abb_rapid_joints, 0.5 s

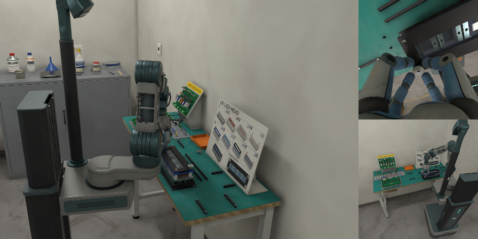R joints 10 -81 4 124 0 52 -138, 320 254 99, 0 0 -100, -87 -49 0, 30, tips 0 -25 157, 24 0 157, 0 25 158, -25 0 157. Torso joints 536. Base. Camera 92 -1200 792, 20 91 -36, 98 -20 3
MoveAbsJ [10.4,-81.3,3.5,124.3,-0.3,52.3,-138.1], vmax, fine, tool0;
g_MoveTo 30.4;
Set_thumb [0.0,-24.8,157.0];
Set_index [24.3,0.0,157.1];
Set_middle [0.0,24.7,157.6];
Set_ring [-24.7,0.0,157.3];
Set_torso [536.3];
Set_base [0.0,0.0,0.0];

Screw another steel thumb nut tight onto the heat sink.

MoveAbsJ [10.1,-81.1,3.3,124.5,-0.3,52.1,-130.9], vmax, fine, tool0;
g_MoveTo 19.9;
Set_thumb [0.0,-18.9,157.0];
Set_index [18.7,0.0,157.1];
Set_middle [0.0,19.7,157.6];
Set_ring [-17.7,0.0,157.4];
Set_base [0.2,0.0,0.0];
